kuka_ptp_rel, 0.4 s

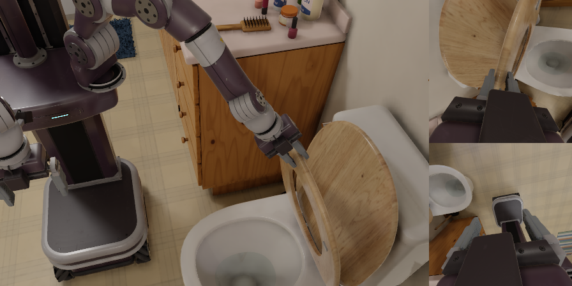R joints -34 21 16 88 0 55 34, 411 45 947, 0 0 -100, 0 -100 0, 94. L joints 47 24 42 73 -72 17 21, 392 634 860, 18 59 -79, 9 -81 -59, 27. Torso joints 620. Camera 895 293 1604, -62 16 -77, 24 97 1

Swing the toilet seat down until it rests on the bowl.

R: PTP_REL {A1 -0.02, A2 0.07, A3 -0.02, A4 -0.08, A5 -0.01, A6 0.05, A7 0.03}
L: PTP_REL {A1 -9.77, A2 -16.65, A3 26.53, A4 -3.77, A5 -15.77, A6 4.76, A7 22.00}
L: GRIP(21.8)
